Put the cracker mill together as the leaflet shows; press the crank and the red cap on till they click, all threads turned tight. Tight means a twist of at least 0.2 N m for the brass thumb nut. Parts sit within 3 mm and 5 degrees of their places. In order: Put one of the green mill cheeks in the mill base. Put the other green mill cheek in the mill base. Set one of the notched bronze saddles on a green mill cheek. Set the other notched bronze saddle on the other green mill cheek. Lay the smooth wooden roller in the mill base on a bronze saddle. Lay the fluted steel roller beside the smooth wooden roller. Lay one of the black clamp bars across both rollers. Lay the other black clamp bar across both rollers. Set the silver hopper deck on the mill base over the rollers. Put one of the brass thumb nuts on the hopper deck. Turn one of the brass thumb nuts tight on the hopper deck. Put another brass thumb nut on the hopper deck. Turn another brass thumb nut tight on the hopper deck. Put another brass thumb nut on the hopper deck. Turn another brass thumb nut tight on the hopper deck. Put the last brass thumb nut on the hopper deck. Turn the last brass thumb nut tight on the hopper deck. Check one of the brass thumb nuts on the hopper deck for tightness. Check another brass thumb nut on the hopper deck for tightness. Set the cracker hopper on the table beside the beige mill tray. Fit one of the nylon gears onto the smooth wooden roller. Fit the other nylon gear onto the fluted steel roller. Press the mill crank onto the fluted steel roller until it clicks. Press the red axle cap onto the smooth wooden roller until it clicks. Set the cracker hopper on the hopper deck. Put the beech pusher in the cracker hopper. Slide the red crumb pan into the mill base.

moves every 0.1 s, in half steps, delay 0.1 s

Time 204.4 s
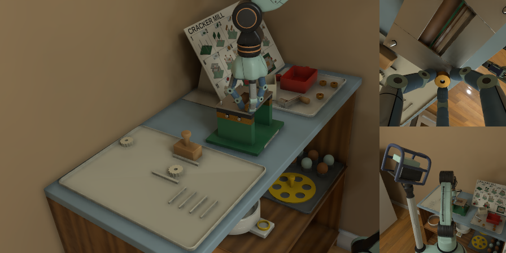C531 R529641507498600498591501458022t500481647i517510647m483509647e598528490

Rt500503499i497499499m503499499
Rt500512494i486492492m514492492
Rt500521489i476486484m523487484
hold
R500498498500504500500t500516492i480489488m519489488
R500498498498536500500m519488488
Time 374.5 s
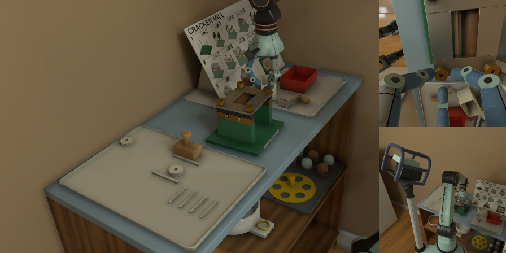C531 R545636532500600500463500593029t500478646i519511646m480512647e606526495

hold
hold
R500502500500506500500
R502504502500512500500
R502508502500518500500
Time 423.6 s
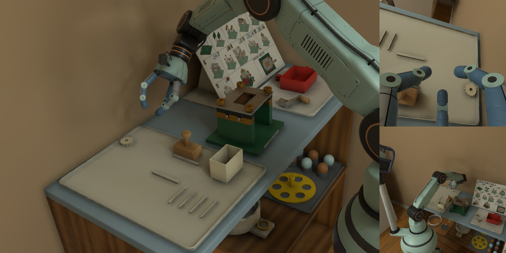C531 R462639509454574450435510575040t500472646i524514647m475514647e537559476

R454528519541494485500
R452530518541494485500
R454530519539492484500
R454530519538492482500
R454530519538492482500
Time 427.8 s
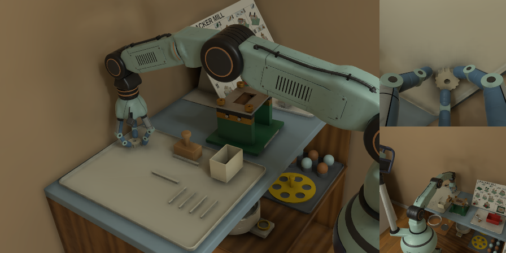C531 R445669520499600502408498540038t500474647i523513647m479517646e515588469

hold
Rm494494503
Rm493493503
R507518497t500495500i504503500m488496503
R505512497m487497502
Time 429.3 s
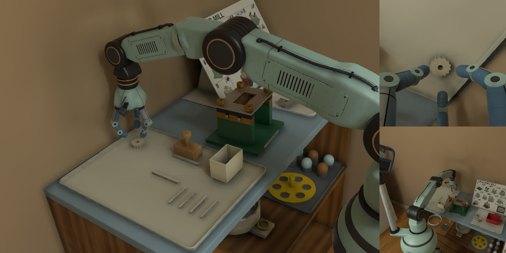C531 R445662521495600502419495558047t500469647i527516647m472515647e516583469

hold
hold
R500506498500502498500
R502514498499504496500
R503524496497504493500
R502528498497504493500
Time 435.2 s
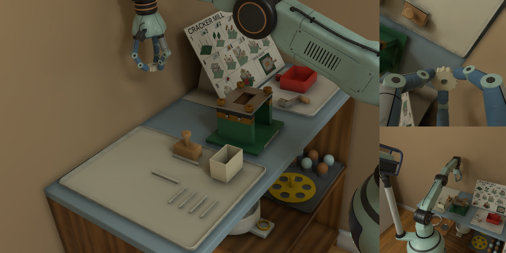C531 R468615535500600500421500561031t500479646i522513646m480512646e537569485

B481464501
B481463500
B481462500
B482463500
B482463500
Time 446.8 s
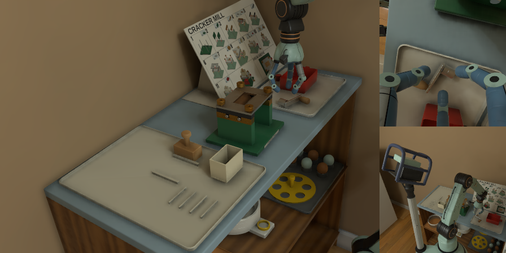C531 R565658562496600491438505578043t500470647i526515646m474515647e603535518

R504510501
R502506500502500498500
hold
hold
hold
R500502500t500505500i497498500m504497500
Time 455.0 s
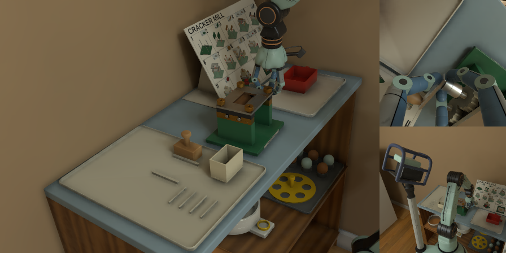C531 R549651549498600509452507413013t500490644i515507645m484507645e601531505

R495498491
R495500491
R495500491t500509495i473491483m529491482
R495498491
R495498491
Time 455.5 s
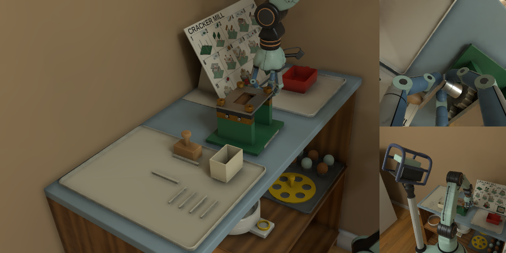C531 R547651547498600509452507413013t500489644i515507645m484507645e600530504

R493500491
R494500489
R494498489
hold
R500500498
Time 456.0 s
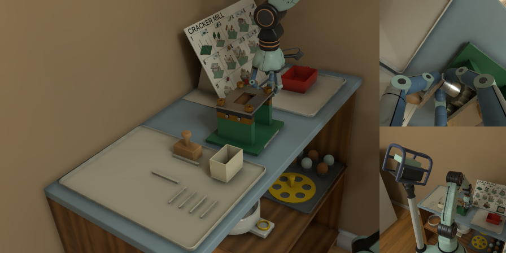C531 R547651546498600509452507413014t500487645i515505645m484504645e600531503

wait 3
Rt500510495i473494483m529494481
hold
R498498498
R500498500
R502498502
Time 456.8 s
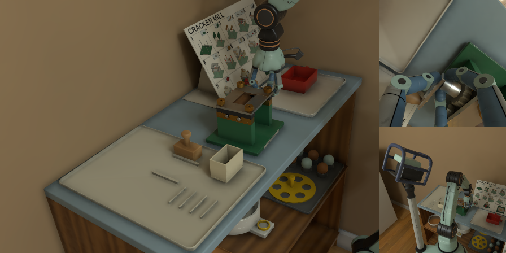C531 R547651546498600509452507413014t500488644i515505645m484505645e600531504

R503498505
R505498505t499508496i473494484m530493482
R505498507
R505498507m530493481
hold
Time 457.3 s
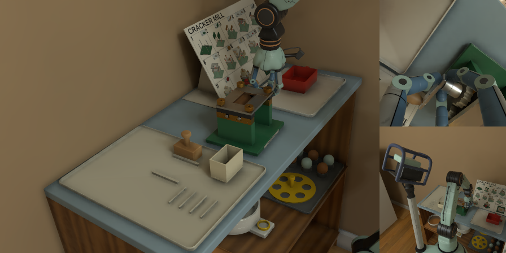C531 R547651547498600509452507413013t500490644i515508645m484507645e601531504

Rt499506497
Rt499506497
hold
R502500500t499505498
R499500496t499505498i472492483
R497498493t499505498
Rt499506497i472492482
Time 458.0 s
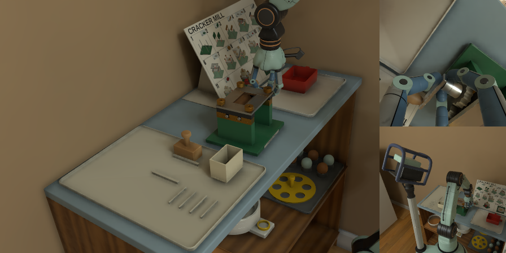C531 R547651547498600509452507413014t500489644i515508645m484507645e600530504

Rt499506497m531493480
Rt499506497i472493483
Rt499505497
Rt500503498i483494491m520495489
Rt500501500i497499499m504499499
Rt500498500i501501500m499501500
R500500500t500497500i503502500m497502500
Rt500496500i503503500m497503500
hold
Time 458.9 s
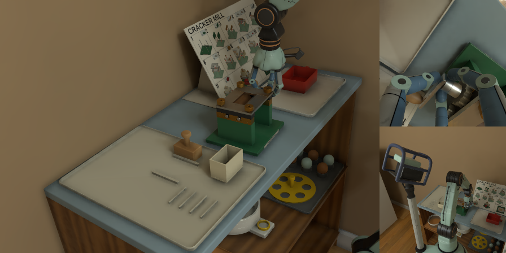C531 R547651546498600509452507413019t500487644i517508645m481508646e600530504

Ri500501500
Ri499499500
hold
Rm499502500
Rm499502499
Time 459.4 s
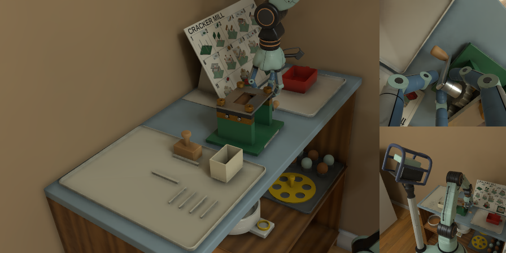C531 R547651546497600509452507413023t500484645i518509645m480509646e600530504

hold
hold
hold
Rm499502501
hold
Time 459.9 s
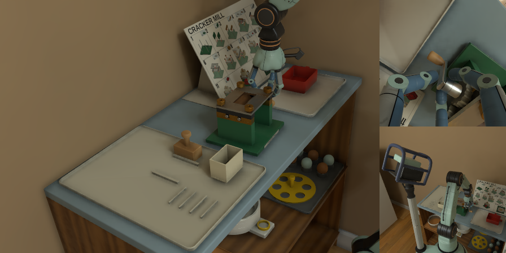C531 R547651547497600509452507413023t500484645i518509645m480509645e600530504

Rm498503501
R500498498t500495501i502501501m498504502
R500492498t500494501i502502501m497506502
R498482498t500494501i502502501m497506502
R498472498m498506501
R500466498t500498501i502501501m498505501
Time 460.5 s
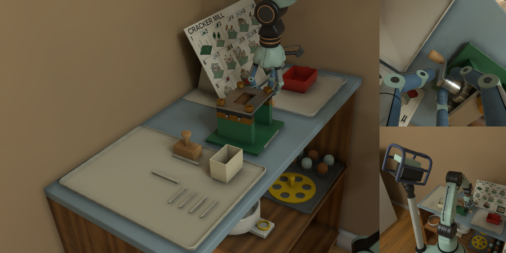C531 R547647546497600509452507413032t500477646i519511646m477514647e602529502

R504460503i501501500m501499500
R506462513500504500500i501501500m503497499
R511476532498508502500m503496499
R515492553495512503500
R522508577495516503500
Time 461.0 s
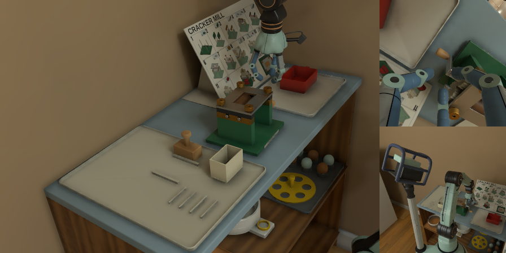C531 R549639553496600507447504415032t500476647i521512647m479512646e606528503

R527520592495520503500
R530528600493522503500
R529530604493522503500
R531530607493524503500
R531532607493524503500
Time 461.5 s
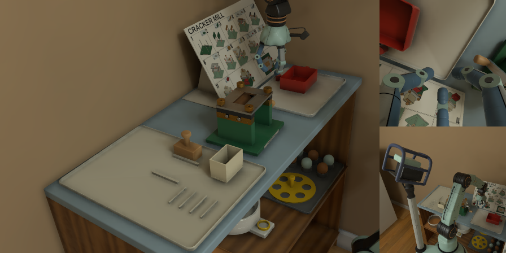C531 R557646580494600501431497428032t500476647i521512647m479512646e603536521

R529532604493522503500
R529532604495522503500
R528532598495522503500
R524530585496520501500
R519528566496514501500
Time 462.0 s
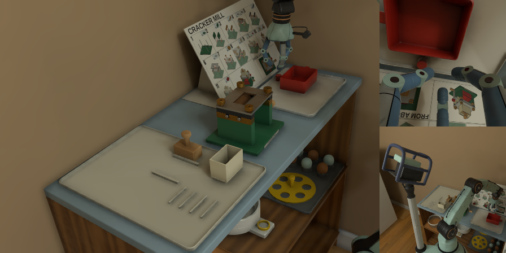C531 R564654605492600496418491443032t500476647i521512647m479512646e603549538

R513522545498510502500
R508516526500506500500
R502510511
hold
hold
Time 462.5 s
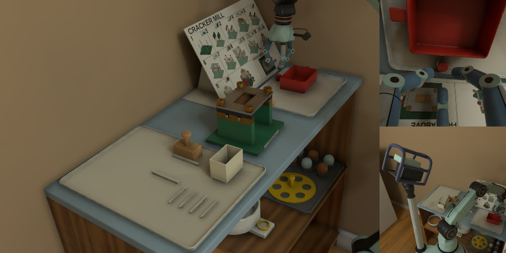C531 R567659614491600495415490448032t500476647i521512647m479512646e603558547

R500500500
hold
R500504500
R500510498
R500520498498502502500
R501530496
R503534496
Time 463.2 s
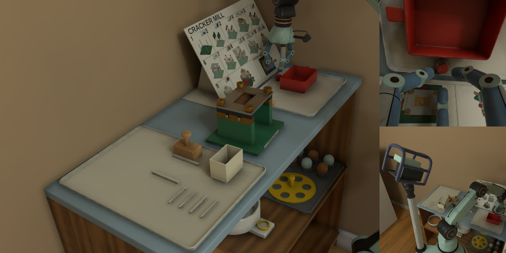C531 R567662614491599494415489449032t500476647i521512647m479512646e603560548

R500532498
R498524500
R498518500
R498512498
hold
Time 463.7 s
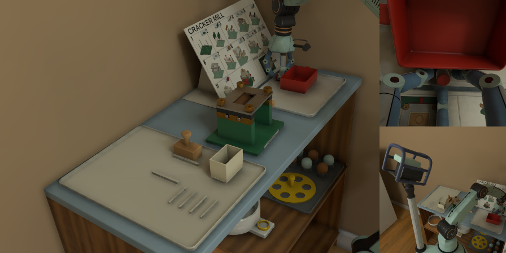C531 R567669613491599494415489449032t500476647i521512646m479512646e602562549

hold
hold
Rt500505500i496498500m504498500
hold
Rt500505500i496498500m499500500
Rt500505500i496497500m499501500
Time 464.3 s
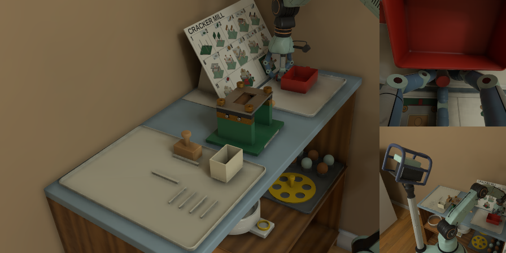C531 R567669613491599494415489449025t500481647i518510647m481511647e602562549

Rt500505500i496497500
Rt500505500i496497500
Rt500505500i495497500
Rt500505500i495497500
Rt500502499i497498498m504498499
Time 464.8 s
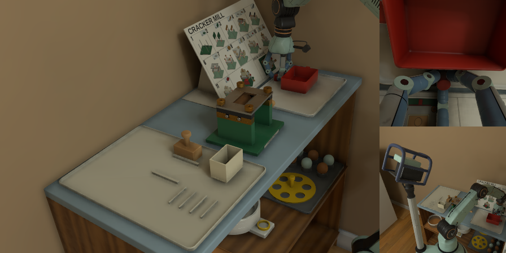C531 R567669613491599494415489449018t500488647i513507648m479512647e602562549

Rt500506496i491495494m511493495
Rt500509494i487493491m517490492
Ri488494493m515492493
hold
Rt500508496i489495494
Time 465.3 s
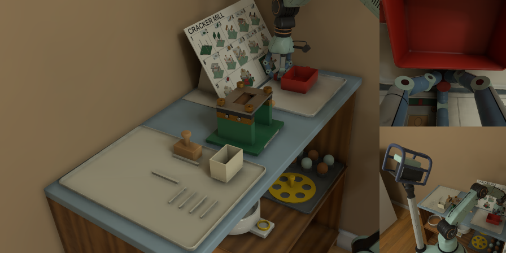C531 R567669613491599494415489449014t500490645i511505645m480511646e602562549

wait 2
R500496500
R500490500
R500480500
R500470500
R500464502i488496494m515492493
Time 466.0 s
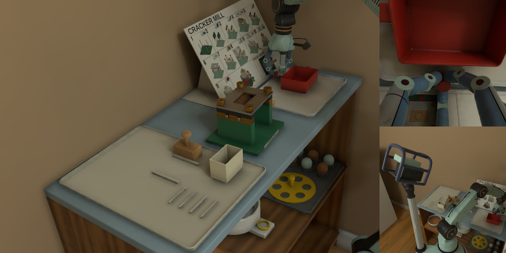C531 R567666613491599494415489449014t500490645i511505645m480511646e602561548

R500462502
R500470500
R500480500
R500488500
hold
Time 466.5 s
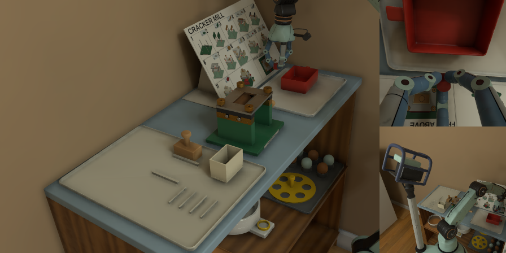C531 R567658613491599494415489449014t500490645i511506645m480511646e604557546

hold
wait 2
R499500496496506501500
R496498489491512503500
R493498483487518506500
R490496474481524507500i488497494m516492492
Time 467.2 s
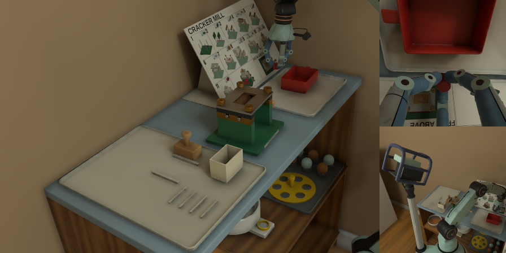C531 R566658611489599491412486455014t500490645i511506645m480511646e604557547

R485494467472532508500
R484494463468538509500
R484494461464540506500t499509496i487495493m518491491
R483494459463538504500t499510495i485494492m519490490
R483496459461536504500t499511494i483493490m521489488
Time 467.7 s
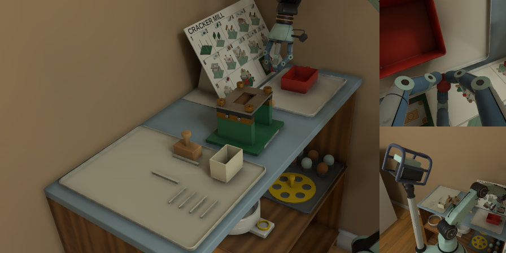C531 R561656601476592470404472492014t500490645i510506645m481511646e605560549

R483496459459536501500t499511494
R482494461458536499500t499511494
R484494461458534497500t499511494m520490489
R483496459456532495500
R483496459457530493500
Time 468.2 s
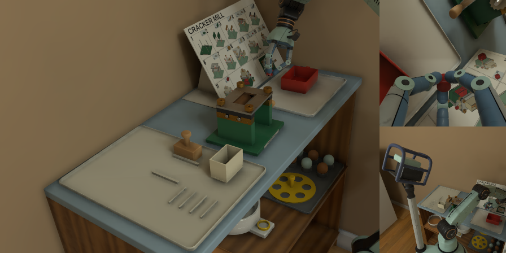C531 R556654589462576447409479535013t500490645i510506645m481511646e606564552

R483496459455528492500
R483494459455524490500
R483496459453522488500
R483496459453522488500
R483496459452522486500
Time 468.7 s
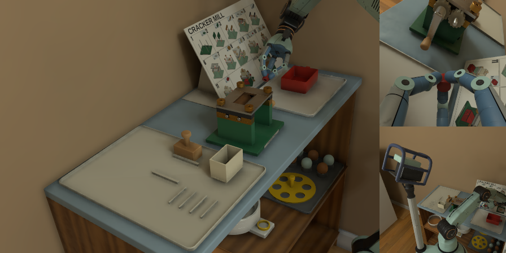C531 R551652577453553429420508559013t500490645i510506645m481511646e604570555

R483496459452518484500
R481496458452514484500
R481498458452512484500
R483498457452510484500
R483498459454508484500
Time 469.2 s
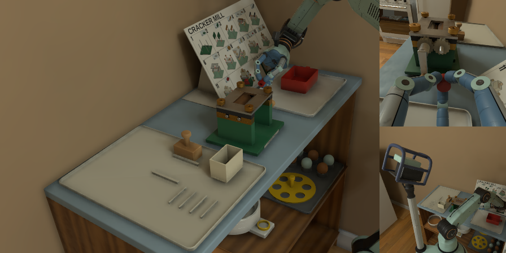C531 R545650565448526419434548558013t500490645i510506645m481511646e601577557

R484496463460506485500t499509495i485495492m519491490
R485498469467504488500t499506497i489497495m515493493
R490498478481502493500t499506497
R494500485488500496500t499506497m517492492
R497500493t499506497m517492491
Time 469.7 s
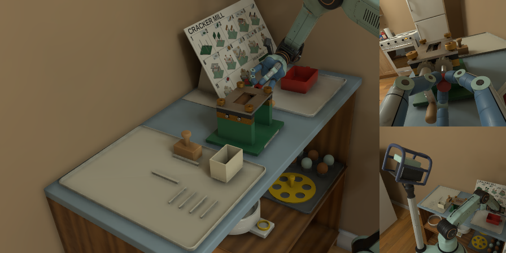C531 R542649556446507416442570543014t500490645i511506646m481511646e597581556

Rt499506497
hold
hold
R498500498
R497502495498500502500
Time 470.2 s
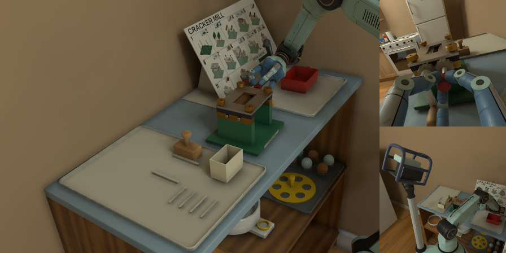C531 R541649556446506416442570542014t500489646i511506646m481511646e597581556

R495504493
R495506493498500502500
R495504493498500502500
R495504493497500504500
R495504493
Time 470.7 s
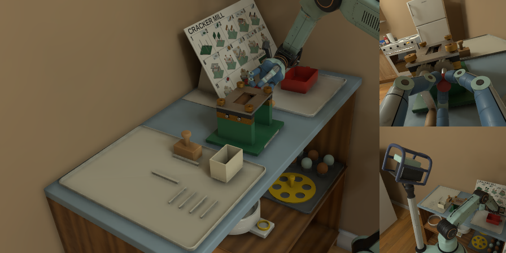C531 R540650554446503416441570540014t500489646i511506646m481511646e596583556

R493502493
R493500491
R494500489
R492500487t499508496i486496493m519491491
R489500484t499509495i485496492m520490490
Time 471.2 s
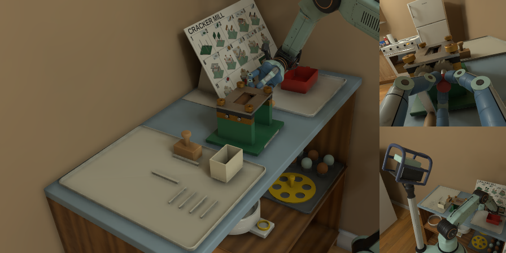C531 R539650553446502416441570540013t500490645i511506645m481511645e595582555

R498500498t499511495i483495491
Rt500512493i484491490m518489491
hold
hold
hold
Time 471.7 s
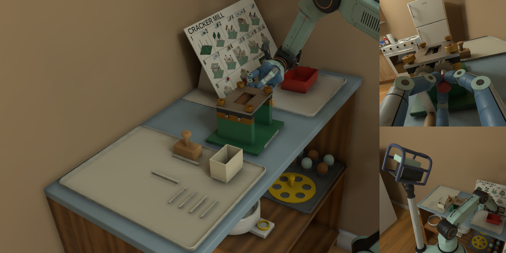C531 R539650553446502416441570540013t500490645i510506645m481511646e595583555

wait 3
R498500498
R500500500
hold
R502500500t500510495i486493492m517491492
R502498502t500507496i489495494m514493494
hold
R500498498t500508496
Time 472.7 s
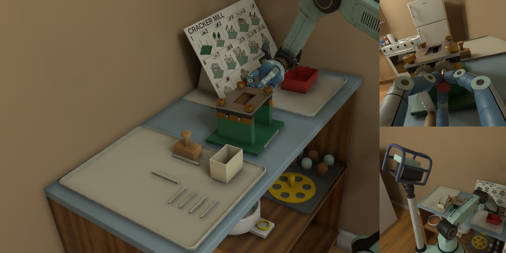C531 R539650553446502416441570540014t500489645i510506645m480511646e595583556

hold
R498500498
hold
R498500498
hold
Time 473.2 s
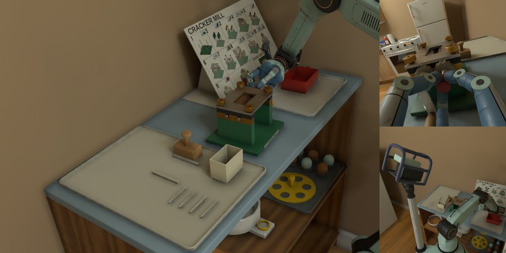C531 R539650553446502416441570540014t500489645i510505645m480511646e595582555

R498500502i488495493m515493493
R495502503t500510495i486494492m517492492
R498502502t500509495i487494493m516492493
R502502502t500508496i489495494m514493494
R504502503
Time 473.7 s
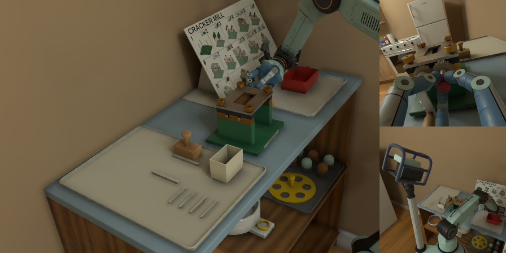C531 R539650553446502416440570540014t500490645i510505645m481511646e595583556

hold
R500502500
R498502498
R498500498
R498500498
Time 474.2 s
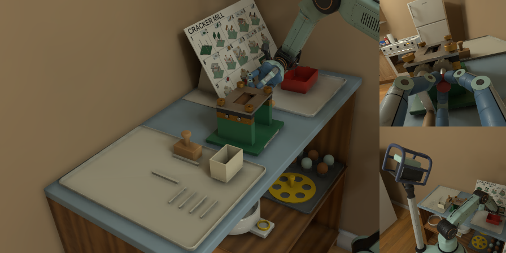C531 R539651553446502416441570540014t500490645i511505645m481511646e595583556

R498500498
hold
R498500498
R498498498
Rt500509496i487495494m516492493
R500500498t500510495i486494492m517491491
